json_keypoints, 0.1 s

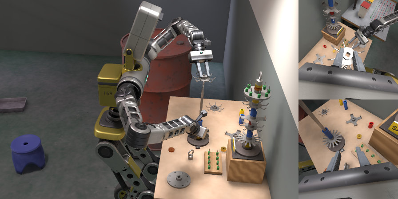R 407 -158 157, 36 63 -69, 87 -50 -1, 45. L 396 1 398, 25 -69 -68, -94 -34 0, 26. Base. Camera 339 -1601 1205, -11 85 -52, 99 14 1
{"right": {"points": [363.6, -234.5, 239.8, 378.3, -142.2, 157.7, 434.8, -174.6, 157.2]}, "left": {"points": [366.2, 82.9, 479.7, 374.6, -7.4, 397.7, 418.2, 8.6, 397.8]}, "base": [0.0, 0.0, 0.000]}

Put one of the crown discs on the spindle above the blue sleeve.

{"right": {"points": [363.4, -234.2, 239.7, 378.1, -141.9, 157.6, 434.5, -174.3, 157.1]}, "left": {"points": [366.6, 83.0, 456.0, 387.2, -2.7, 373.9, 406.1, 4.2, 373.9]}, "base": [-0.2, 0.0, 0.000]}
